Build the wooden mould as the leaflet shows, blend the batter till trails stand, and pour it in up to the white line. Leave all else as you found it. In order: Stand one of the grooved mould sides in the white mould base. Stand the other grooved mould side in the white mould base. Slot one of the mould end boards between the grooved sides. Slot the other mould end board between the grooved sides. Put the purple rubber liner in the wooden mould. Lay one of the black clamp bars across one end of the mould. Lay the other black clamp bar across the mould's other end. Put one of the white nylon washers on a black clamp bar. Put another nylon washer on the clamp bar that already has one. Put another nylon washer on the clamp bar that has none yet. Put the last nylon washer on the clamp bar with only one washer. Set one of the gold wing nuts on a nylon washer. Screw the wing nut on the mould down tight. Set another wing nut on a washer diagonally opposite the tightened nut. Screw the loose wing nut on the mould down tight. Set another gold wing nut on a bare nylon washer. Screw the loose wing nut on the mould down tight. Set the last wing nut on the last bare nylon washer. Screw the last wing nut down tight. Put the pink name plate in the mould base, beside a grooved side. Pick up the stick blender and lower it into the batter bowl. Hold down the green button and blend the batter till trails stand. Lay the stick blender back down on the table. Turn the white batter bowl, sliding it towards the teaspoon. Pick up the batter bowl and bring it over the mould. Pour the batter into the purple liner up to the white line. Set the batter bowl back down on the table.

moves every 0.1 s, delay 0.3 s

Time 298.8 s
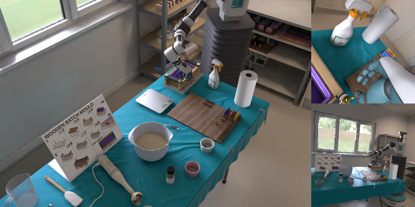C542 R550826675500600500597500476016t514530624i524561625m507561625r490540566l479539560e548775753

Rt501508498i500496499m500497499r500500497l500500498
R500498502t500500501i500501500m500501500r500500501l499500500
Rt500497501r500500501l500500501
Rl500500501
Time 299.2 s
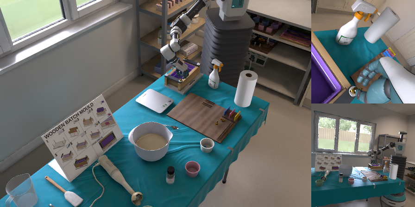C542 R544825679500600500597500476012t515533624i523560625m506560625r490540566l479539560e542772758

hold
hold
hold
hold
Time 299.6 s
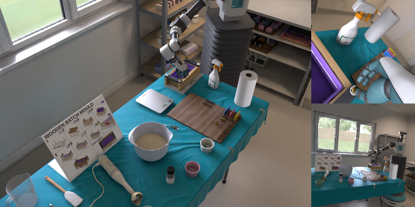C542 R544825680500600500597500476012t515533624i523561625m506561625r490540566l479539560e542772758

R500499501
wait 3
R501498502500498500500
R501499502500496500500
R500501502500494500500
R500503502500494500500
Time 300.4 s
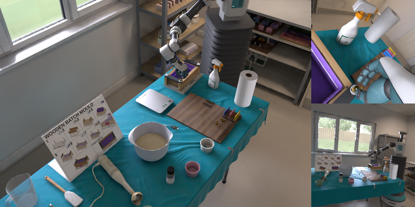C542 R544825680500600500597500476013t515533624i523561625m506561625r490540566l478539560e542772758

R500505501500495500500
R501508501500497500500
R501507501
R501504501
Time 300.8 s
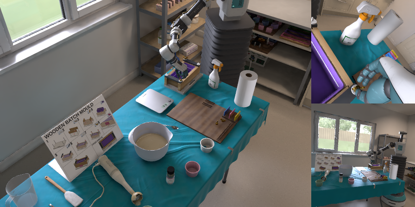C542 R543826680500600500598500482013t515533624i523561625m506561625r490540566l478539560e544773756

R501501501500507501500
R501499501500515501500
R501498502499520501500
R501498502499521500500
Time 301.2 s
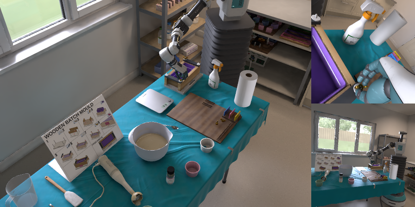C542 R543829680501600500599499485013t515533624i523561625m506561625r490540566l478539560e546774754

R501498501500521500500
R501498500500521500500m500498500
R502498500500521500500m500497500
R502498500499521500500
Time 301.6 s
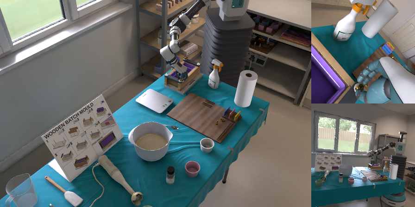C542 R544829680499600500593500463014t515533624i523561625m506563625r490540566l478539560e540773762

R501499500499521500500m500496499
R501499500500521500500t502502500
R501499500500521500500m499496498
R501499500500521500500m499495498
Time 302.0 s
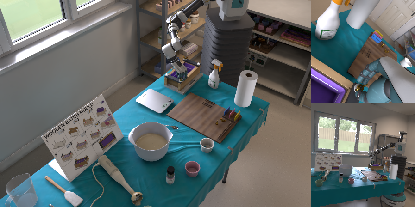C542 R544829680500600500579500439015t514531624i523561625m507563626r490540566l478539560e535771770

R501499500500521500500t502503499
R501499500500521500500
R501499500500521500500m499495498
R501498500500521500500t503503500m499494498
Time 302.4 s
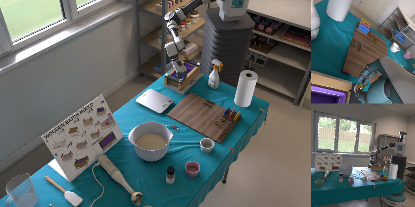C542 R544829680500600500559500419015t514531625i523561625m507562626r490540566l478539560e532768777

R501498500500521500500t503504500
R501498499500521500500
R501499499500521500500m499493497
R501499500500521501500
